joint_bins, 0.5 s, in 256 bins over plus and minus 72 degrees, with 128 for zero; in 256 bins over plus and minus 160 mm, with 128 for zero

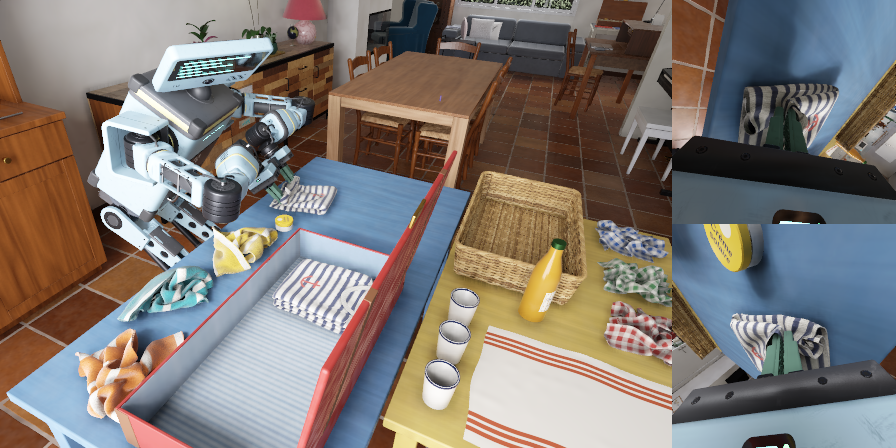R joints 117 30 -93 139 40 -97 17, 440 -70 34, 64 10 -76, -77 3 -64, 3. L joints 117 29 -94 139 40 -98 18, 439 66 35, 64 -10 -76, 76 3 64, 4. Torso joints 284. Base. Camera 840 -1263 740, -14 83 -54, 98 20 4

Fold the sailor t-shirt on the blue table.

129 129 132 128 136 128 127 42 128 129 131 129 134 128 128 40 128 128 128 128
